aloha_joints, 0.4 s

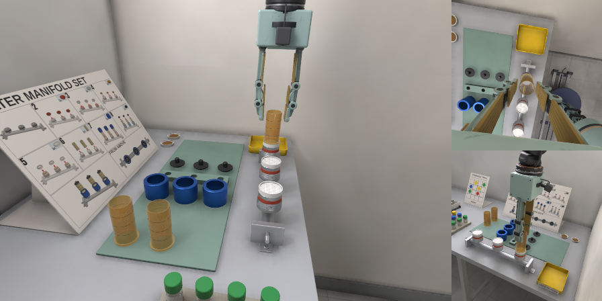R joints 40 32 115 0 32 50, 549 -430 187, 0 0 -100, -100 -1 0, 55. Torso joints 147. Camera 582 267 389, 13 -90 -43, -99 -15 2
[0.692, 0.565, 2.016, 0.003, 0.561, 0.868, 0.31, 0.147]

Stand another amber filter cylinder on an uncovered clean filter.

[0.674, 0.527, 2.001, 0.002, 0.614, 0.887, 0.31, 0.147]
